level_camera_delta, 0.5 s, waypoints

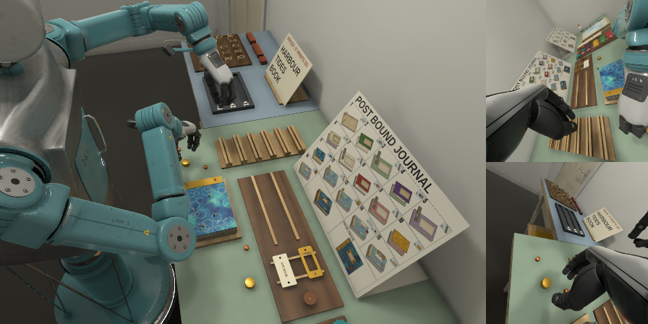R -167 706 675, -3 100 -4, 52 5 85, 40, tips 15 19 124, 21 75 125, 4 74 126. L -61 573 742, 0 100 0, -75 0 66, 5, tips 15 -37 124, 21 -57 126, 4 -57 125. Base. Camera 781, 0 74 67, 100 -1 0

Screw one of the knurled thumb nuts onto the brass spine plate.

R492560515499509500501t500500500i500500500m500500500 L500500499500500500499t500500500i500500500m500500500 B500500500
